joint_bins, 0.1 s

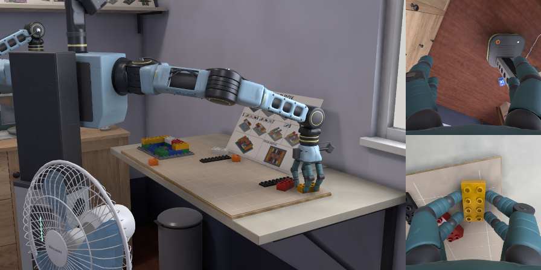R joints 97 98 -120 61 -79 69 -86, 261 -713 33, 0 0 -100, -68 -73 0, 30, tips 19 -22 131, 19 23 132, -19 24 131, -19 -24 131. L joints 95 104 -64 125 -72 115 -65, 286 419 299, 0 0 -100, 0 -100 0, 112, tips 19 66 131, 19 -66 131, -19 -66 131, -19 66 131. Torso joints 734. Base. Camera -1150 -1039 510, 88 43 -22, 44 -90 -1

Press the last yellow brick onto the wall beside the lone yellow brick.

128 128 128 128 128 128 128 33 128 129 129 128 126 127 128 131 128 128 126 128 128 128 128 128 128 128 128 255 128 128 128 128 128 128 128 128 128 128 128 128 128 128 128 128
